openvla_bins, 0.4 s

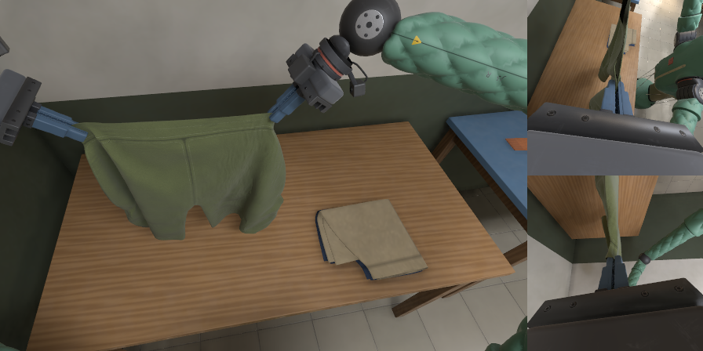R 24 -118 541, -66 54 52, 30 83 -47, 2. L -324 -76 496, 71 32 63, 17 79 -59, 3. Base. Camera 913, 3 -61 -79

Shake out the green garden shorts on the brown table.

128 127 130 128 128 128 0 128 126 132 127 128 128 0 128 128 128
